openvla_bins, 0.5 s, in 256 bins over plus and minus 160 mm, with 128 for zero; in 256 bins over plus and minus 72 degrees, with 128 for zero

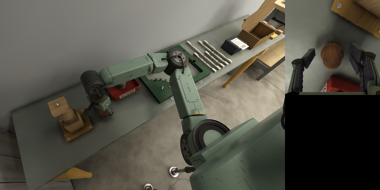R -199 85 704, -8 52 85, -86 -46 21, 82. Base. Camera 690, 8 -53 -85

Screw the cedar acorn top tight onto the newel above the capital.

128 128 128 128 128 128 81 128 128 128
